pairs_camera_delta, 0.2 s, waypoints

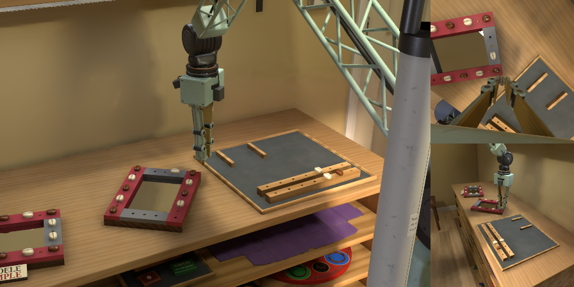R -35 22 1803, 0 91 42, 44 -38 81, 17. Camera 1681, 1 -90 -43

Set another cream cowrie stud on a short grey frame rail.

position x=-54 y=-2 z=+2 rotation rx=+0.7 ry=-5.7 rz=-1.9 grip=-5
